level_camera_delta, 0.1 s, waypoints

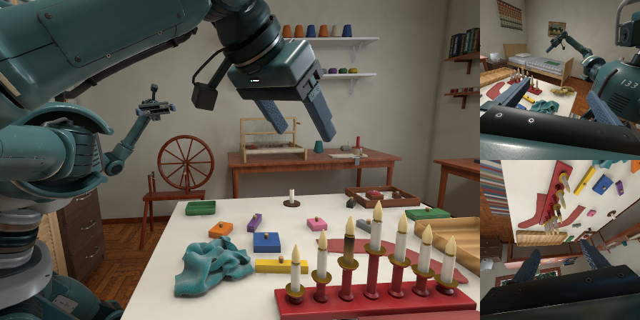R 90 29 368, 52 74 43, -59 -6 81, 77. L -304 -3 932, 42 7 -91, -91 10 -41, 110. Base. Camera 1206, -1 20 98, 100 3 0

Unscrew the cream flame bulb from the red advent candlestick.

R530530526494500508494 L500500500 B500500500
